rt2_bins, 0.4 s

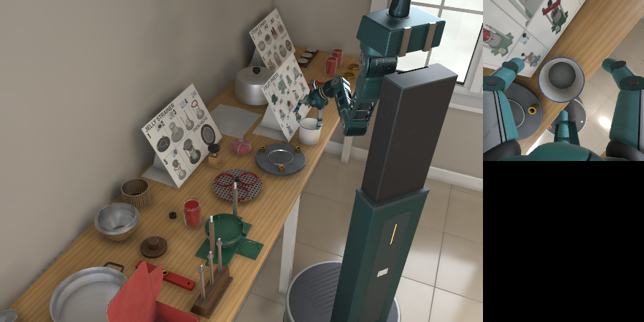R 559 -95 946, 34 -7 -94, -62 -76 -17, 135, tips 0 -76 152, 65 38 153, -65 38 153. Base. Camera -1052 996 2144, 72 -33 -61, -41 -91 0

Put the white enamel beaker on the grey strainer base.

0 128 129 120 128 128 128 26 128 130 128 127 128 128 129 128 128 128 128 128
